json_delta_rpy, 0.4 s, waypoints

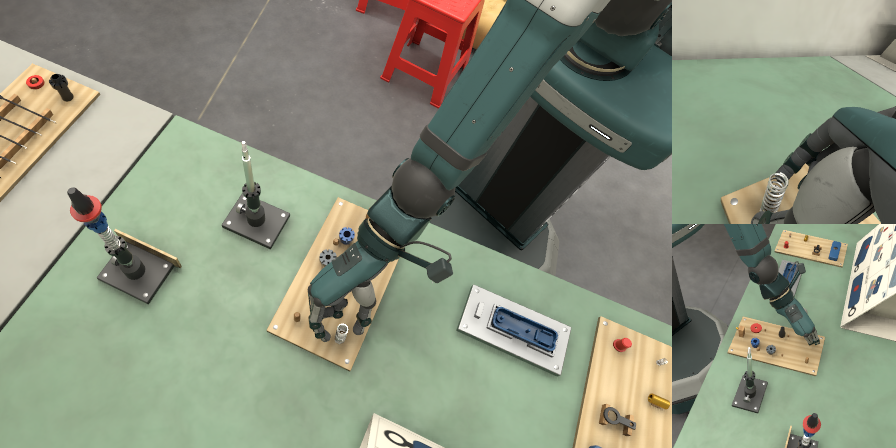R 670 62 46, 22 40 -89, 88 -48 0, 19, tips 15 23 125, 15 70 125, 7 43 74. Camera 831 161 718, -35 -30 -89, -75 66 7

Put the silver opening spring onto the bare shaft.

{"arm": {"position": {"x": 0.0, "y": 0.1, "z": 0.0}, "grip": 0.07, "thumb": {"thumb_x": 0.1, "thumb_y": 9.4, "thumb_z": 0.0}, "index": {"index_x": 0.1, "index_y": -6.9, "index_z": 0.1}, "middle": {"middle_x": 0.0, "middle_y": 0.2, "middle_z": -0.6}}}
